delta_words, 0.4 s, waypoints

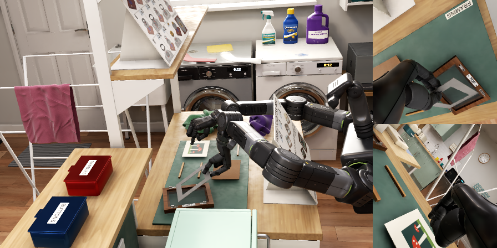R -54 905 1704, -52 86 -2, -78 -48 -39, 0, tips 22 44 81, 18 48 125, 6 43 75, -10 40 66, -23 39 60. L -2 855 1365, -81 58 2, -58 -81 -10, 0, tips 15 -41 124, 24 -52 125, 6 -53 125, -10 -43 56, -22 -42 51. Base. Camera 975, -4 43 90, 100 9 0

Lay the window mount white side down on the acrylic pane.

R right 0t500500500i500500500m500500500r500500501l500500500 L right 5 down 23 tipaway 2 ccw 1 tipleft 2t502485494i498508497m500507497r500500500l500500500 B500500500
